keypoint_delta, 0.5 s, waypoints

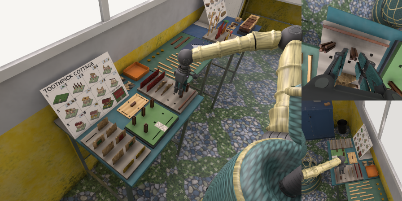R 203 813 872, 0 100 0, -61 0 -80, 32. Camera 890, 2 72 69, 100 -3 0

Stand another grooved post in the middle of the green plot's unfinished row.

R500497500480499475519499526
